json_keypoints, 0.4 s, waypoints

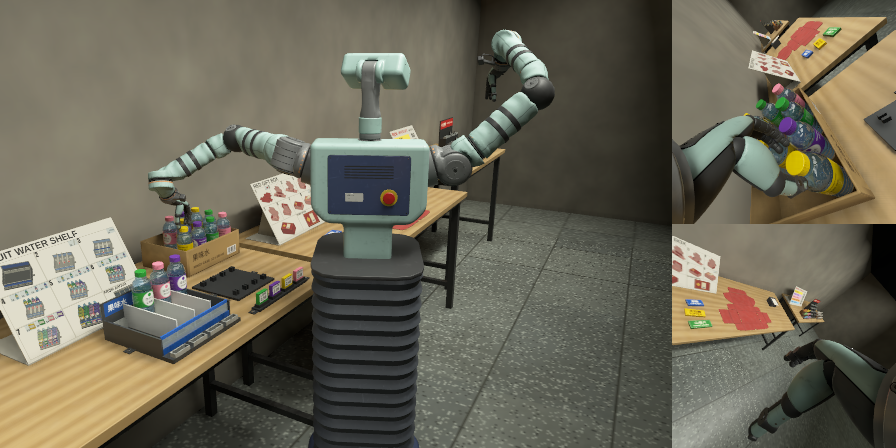R 382 -409 611, 0 0 -100, 100 0 0, 81, tips 13 -10 103, 18 89 104, 3 90 105. L 247 657 176, 0 0 -100, -98 18 0, 45, tips 12 -10 104, 18 -68 105, 3 -68 105. Base. Camera -1565 -8 759, 95 6 -30, 7 -100 0
{"right": {"points": [382.0, -409.1, 731.5, 331.9, -409.0, 611.4, 432.5, -408.9, 611.6], "thumb": [12.6, -10.4, 103.3], "index": [17.8, 89.0, 104.3], "middle": [3.4, 89.6, 105.3]}, "left": {"points": [247.6, 657.0, 295.9, 215.6, 662.6, 175.9, 279.1, 650.9, 175.8], "thumb": [12.4, -10.5, 104.3], "index": [17.6, -67.6, 105.1], "middle": [3.0, -67.8, 105.3]}, "base": [0.0, 0.0, 0.000]}

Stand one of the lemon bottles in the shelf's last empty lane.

{"right": {"points": [382.0, -409.4, 731.4, 332.0, -409.3, 611.3, 432.6, -409.1, 611.5], "thumb": [12.6, -10.3, 103.3]}, "left": {"points": [246.8, 657.1, 274.4, 220.0, 662.5, 154.5, 273.5, 653.1, 154.4], "thumb": [12.4, -15.5, 104.3], "index": [17.6, -62.6, 105.1], "middle": [3.0, -62.7, 105.3]}, "base": [0.0, 0.1, 0.000]}
